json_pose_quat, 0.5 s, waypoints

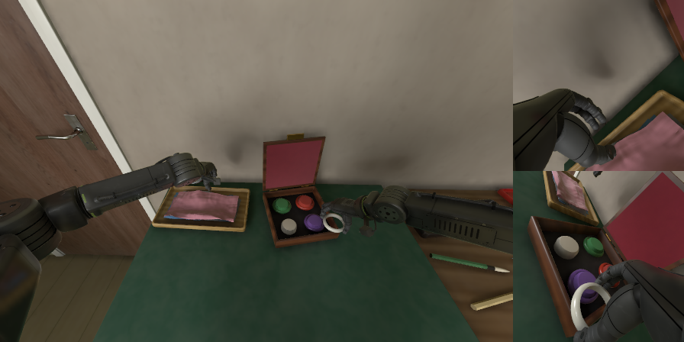R 501 -248 69, 1 1 -100, 77 64 2, 64, tips 13 1 105, 20 77 105, 5 79 105, -8 34 48, -18 35 43. L 626 157 123, 14 -1 -99, -99 10 -14, 30, tips 13 -18 105, 20 -61 105, 5 -61 105, -8 -33 56, -18 -32 50. Base. Head 0 41. Camera 138 -1 605, 75 0 -66, 0 -100 0
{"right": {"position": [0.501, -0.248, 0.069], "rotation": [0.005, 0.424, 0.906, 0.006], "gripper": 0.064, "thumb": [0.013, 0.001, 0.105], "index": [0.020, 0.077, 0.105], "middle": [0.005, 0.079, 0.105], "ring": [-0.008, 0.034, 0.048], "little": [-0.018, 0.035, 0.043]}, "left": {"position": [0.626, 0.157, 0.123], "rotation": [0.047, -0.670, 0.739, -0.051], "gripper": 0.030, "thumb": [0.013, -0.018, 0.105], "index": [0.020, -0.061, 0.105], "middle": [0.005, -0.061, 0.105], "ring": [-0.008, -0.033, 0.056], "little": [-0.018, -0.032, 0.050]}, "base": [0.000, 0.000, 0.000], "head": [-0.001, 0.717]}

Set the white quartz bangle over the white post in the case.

{"right": {"position": [0.515, -0.127, 0.062], "rotation": [0.005, 0.428, 0.904, 0.012], "gripper": 0.049, "thumb": [0.013, 0.014, 0.105], "index": [0.019, 0.071, 0.106], "middle": [0.005, 0.073, 0.105], "little": [-0.018, 0.034, 0.043]}, "left": {"position": [0.626, 0.156, 0.123], "index": [0.020, -0.062, 0.105], "little": [-0.017, -0.033, 0.050]}, "head": [0.004, 0.718]}
